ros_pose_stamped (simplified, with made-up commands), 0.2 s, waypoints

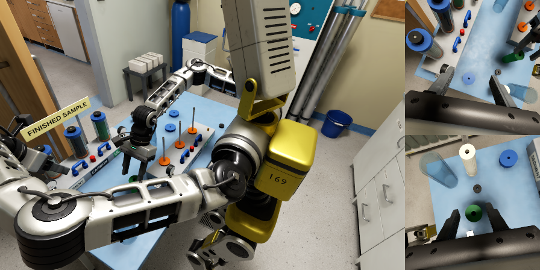R 361 200 130, -1 47 -89, 100 2 0, 53. L 511 341 224, 8 -46 -88, -98 -17 0, 72. Base. Camera -17 498 717, 31 -69 -66, -88 -47 8
right_pose: {position: {x: 0.3609, y: 0.2000, z: 0.1303}, orientation: {x: -0.680, y: -0.693, z: -0.167, w: 0.172}}
right_gripper: {position: 0.0532}
left_pose: {position: {x: 0.5112, y: 0.3412, z: 0.2242}, orientation: {x: 0.743, y: -0.624, z: 0.186, w: 0.156}}
left_gripper: {position: 0.0720}
base: {forward: 0.0000, left: 0.0000, turn_left: 0.000}

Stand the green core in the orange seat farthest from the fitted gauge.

right_pose: {position: {x: 0.3610, y: 0.1992, z: 0.1273}, orientation: {x: -0.680, y: -0.693, z: -0.167, w: 0.172}}
left_pose: {position: {x: 0.5111, y: 0.3411, z: 0.2241}, orientation: {x: 0.743, y: -0.624, z: 0.186, w: 0.156}}
base: {forward: -0.0001, left: 0.0000, turn_left: 0.000}
